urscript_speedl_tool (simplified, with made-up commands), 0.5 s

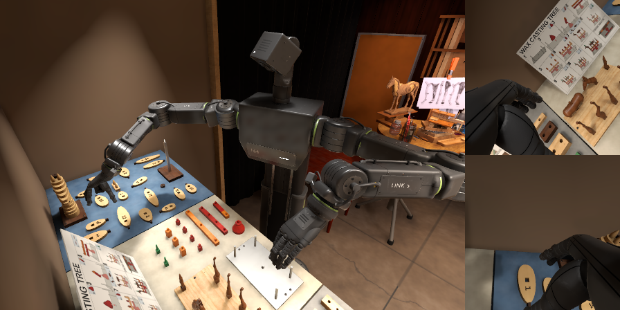R -483 575 664, 3 98 -20, -100 2 -8, 77, tips 13 -5 105, 20 83 106, 5 85 106, -8 34 56, -18 33 50. L 127 469 366, 0 100 0, 90 0 43, 81, tips 13 10 103, 18 -89 104, 3 -90 105, -11 -90 102, -24 -88 86. Base. Camera 789, -1 51 86, 100 2 0

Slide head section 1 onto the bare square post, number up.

right: speedl(in_tool([-0.050, 0.149, 0.224, -0.25, 0.16, 0.91]), a=5)
right: rq_move(12)
right: set_thumb([0.000, 0.000, 0.000])
right: set_index([0.000, 0.000, 0.000])
right: set_middle([0.000, 0.000, 0.000])
right: set_ring([0.000, 0.000, 0.000])
right: set_little([0.000, 0.000, 0.000])
left: speedl(in_tool([0.000, 0.000, 0.000, 0.00, 0.00, 0.00]), a=5)
left: rq_move(0)
left: set_thumb([0.000, 0.000, 0.000])
left: set_index([0.000, 0.000, 0.000])
left: set_middle([0.000, 0.000, 0.000])
left: set_ring([0.000, 0.000, 0.000])
left: set_little([0.000, 0.000, 0.000])
set_base([0.000, 0.000, 0.000])
